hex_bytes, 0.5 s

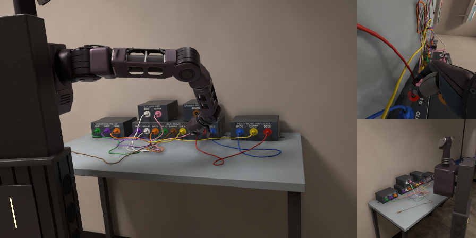R 63 320 1270, 27 63 73, -94 0 35, 0, tips 13 31 104, 14 46 105, 6 36 59, -8 34 53, -17 33 48. Base. Camera 363, -2 19 98, 100 8 0

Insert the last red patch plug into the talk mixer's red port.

7727E98A1800800800FFD80E8557DD80C7C07E68018037C48027FE7E17FB8017DE800800800
